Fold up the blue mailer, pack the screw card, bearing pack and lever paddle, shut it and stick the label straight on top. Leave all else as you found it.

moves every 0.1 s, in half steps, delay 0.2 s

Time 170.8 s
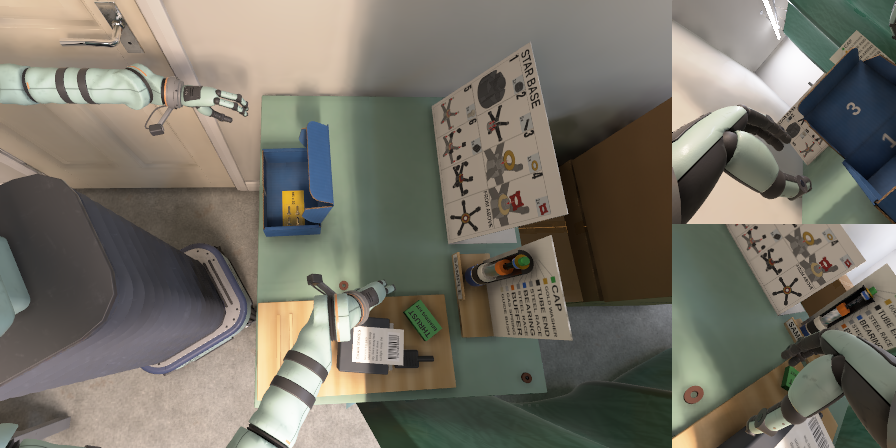C573 R528699268500600500591500541074t513496604i518582605m503583606e469629199 L454683367567574499426567502043t512489604i518433606m504433605e336658364

R484498442500510502500 L516498468500510500500 B507500524
R482496442500510502500 L514496468500510500500 B507499524
R481496444500510500500 L514498468500510500500 B507499524
R482498442498510500500 L516496464500510500500 B507499524
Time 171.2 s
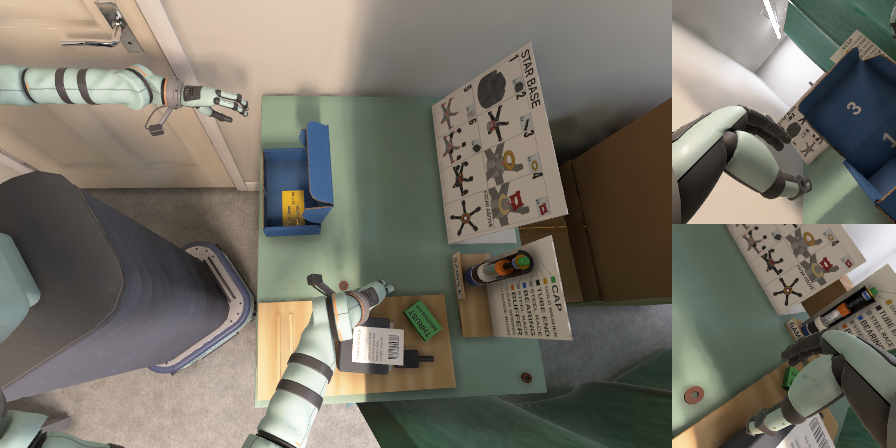C573 R528699269500600500591500540074t513496604i518582605m503583606e475626198 L454684367567574499426567502043t512489604i518433606m504433605e335658363

R482498440498508500500 L516496466500510500500 B507499524
R484498442500508500500 L516496466500510500500 B507500524
R484496442500510500500 L516496466500510500500 B507500524
R481496444500510500500 L516496468498510500500 B507499523
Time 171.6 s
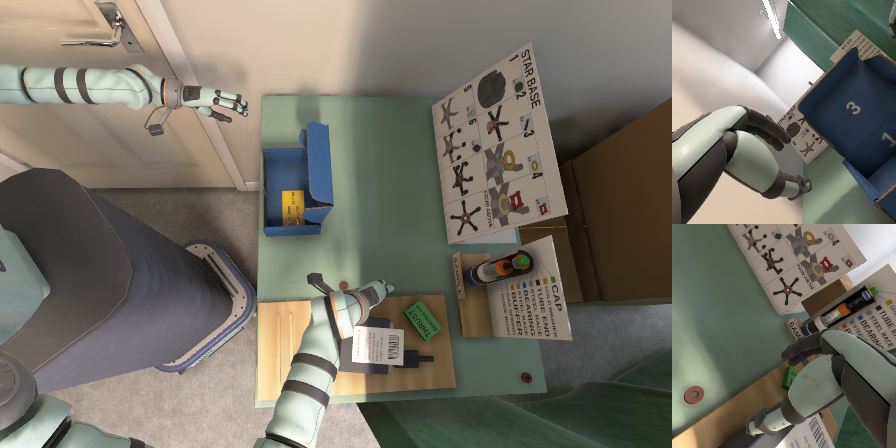C573 R528699268500600500591500541074t513496604i518582605m503583606e480623197 L454683367567575499425567502043t512489604i518433606m504433605e336657363

R481496444500510500500e488474465 L514498468498508500500 B507499523
R483498444500510500500 L514498468500508500500 B507499523
R485498447500508500500 L513496470500510500500 B507499522
R485496449500508500500 L513496470500510500500 B506500522
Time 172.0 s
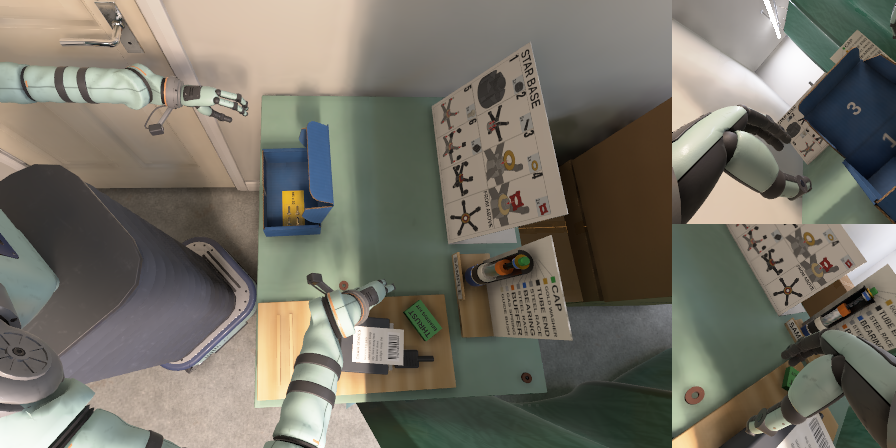C573 R528699269500600500591500541074t513496604i518582605m503583606e483619198 L454683367567575499425567501043t512489604i518433606m504433605e336657363

R484496451500508500500 L513496472500508500500 B506500521
R482496450500508500500 L511496471500508498500 B506499520
R484496453500508500500 L511496471500508498500 B506499520
R486498453498508500500 L513496474500508500500 B506500519
